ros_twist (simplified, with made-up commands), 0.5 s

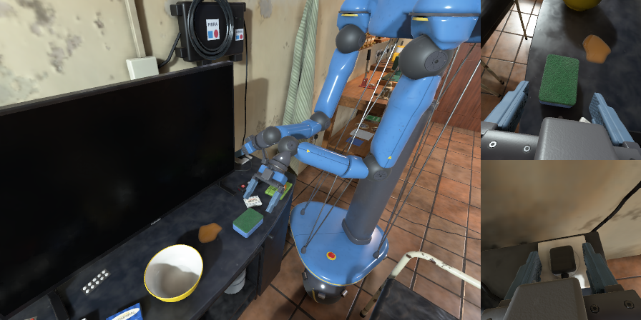R 548 -109 784, 53 -53 -66, -71 -71 0, 60. L 516 274 813, 52 53 -67, 71 -70 0, 88. Camera 612 846 1370, -5 -83 -55, -100 6 0

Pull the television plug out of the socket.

right_twist: {linear: {x: 0.006, y: -0.008, z: -0.013}, angular: {x: 0.00, y: 0.00, z: 0.00}}
right_gripper: {position: 0.060}
left_twist: {linear: {x: 0.000, y: 0.000, z: 0.000}, angular: {x: 0.00, y: 0.00, z: 0.00}}
left_gripper: {position: 0.088}
